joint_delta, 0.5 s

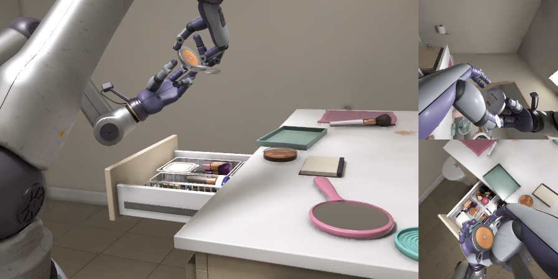R joints -27 42 50 -6 78 88, 592 -6 398, -13 77 -62, 51 -49 -71, 34, tips 16 11 137, 26 92 138, 5 32 79, -11 27 71. L joints 1 53 104 140 91 -64, 592 18 383, 15 -74 65, -98 -18 2, 85, tips 17 0 137, 27 -102 138, 5 -102 138, -11 -31 87. Camera -147 -676 427, 74 63 -23, 64 -77 -4

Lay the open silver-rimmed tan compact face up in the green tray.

R529555388442550359485t501510500i499489499m500500500r500500500 L555469530449514516501t500500500i500500500m500500500r500500500
